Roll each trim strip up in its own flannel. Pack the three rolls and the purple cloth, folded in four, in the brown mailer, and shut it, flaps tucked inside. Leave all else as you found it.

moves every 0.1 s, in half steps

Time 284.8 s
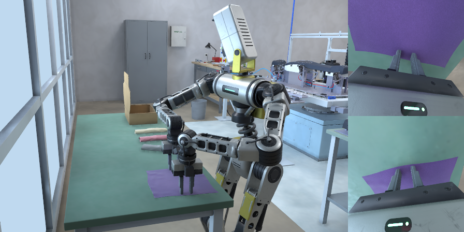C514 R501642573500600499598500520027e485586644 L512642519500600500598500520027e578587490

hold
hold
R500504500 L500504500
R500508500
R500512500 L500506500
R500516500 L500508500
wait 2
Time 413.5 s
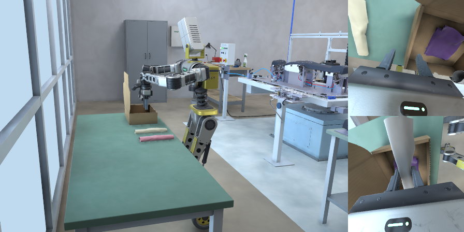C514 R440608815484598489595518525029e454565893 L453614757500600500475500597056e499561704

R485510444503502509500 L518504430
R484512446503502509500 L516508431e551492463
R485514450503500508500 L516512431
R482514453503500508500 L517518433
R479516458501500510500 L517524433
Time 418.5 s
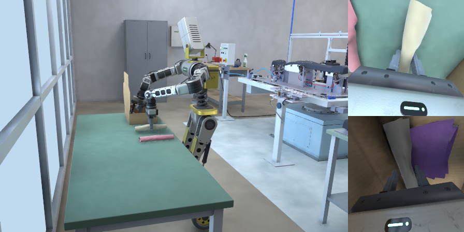C514 R430632789467594491591535524044e452576865 L464635716500600500474500597029e529564689

R519446506499500498500 L501448502500508500500
R520444508497500497500 L499454504500516500500
R519440519494498494500 L499458509500524500500
R517436530490496491500 L498458511500530500500
R514438542489494487500 L500458517499532498500
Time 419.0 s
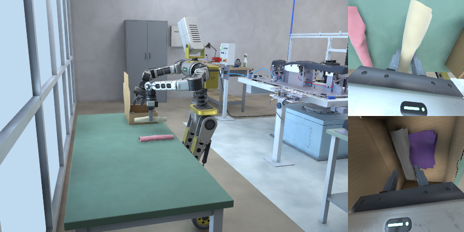C514 R435616794472595485592531524044e450570873 L464623718500600500494500600029e529560688

R512440549487494487500 L497462522499532498500
R509446552485496488500 L496466525500532500500
R509452552485496488500 L497468528500530500500
R507456552483496489500 L497470528500530500500
R506458555483496489500 L494476532500532500500e480488505
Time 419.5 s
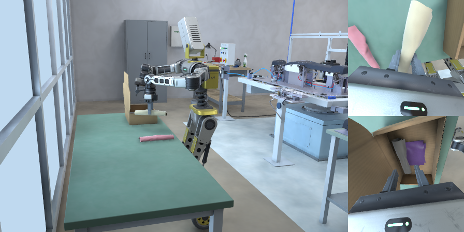C514 R437602808483594470594525524044e454566893 L463614725500600500523500597029e526558689

R503460558483496487500 L492482532500532500500
R502462561483496487500 L492486532500532500500
R501466565481496488500 L492490532500530500500
R499468570481494488500 L491492535500530500500
R498472573483494487500 L488494540500532500500
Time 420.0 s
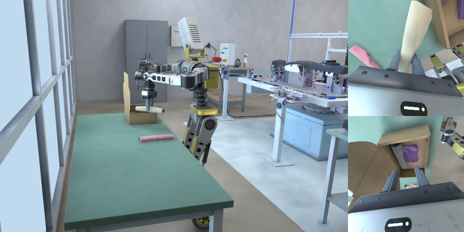C514 R437592826495589454595518525044e465564914 L460611734500600500551500586029e519557691

R495474572483496489500 L485494543500532500500
R495482561486498490500 L484494546500532500500
R495488546491498492500 L483494548500532500500
R498496524494498496500 L481496551500530500500
R498500507 L480498553500530500500
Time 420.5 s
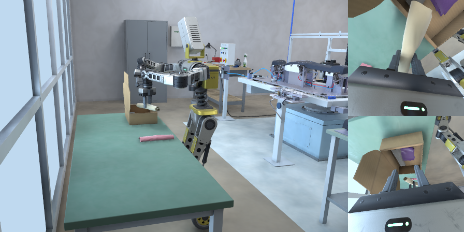C514 R437589838502584445596514525044e475563925 L456609747500600500574500567029e509558696

L479498556500532500500e453498531
L477498557501532502500e456496532
L478498558503530501500e457494534
L478498560500530500500e457498536
L477500563500526500500
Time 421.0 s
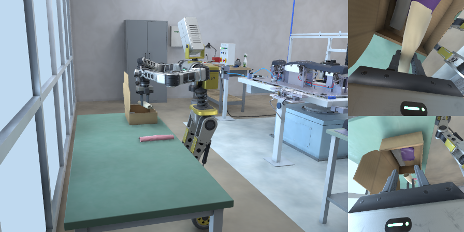C514 R436589838502584445596514525044e475563925 L450609763500600500590500543029e496557706

L475502568499522503500
L473508575499516504500
L471512582498512507500
L470518580498512507500
L470522574498512507500
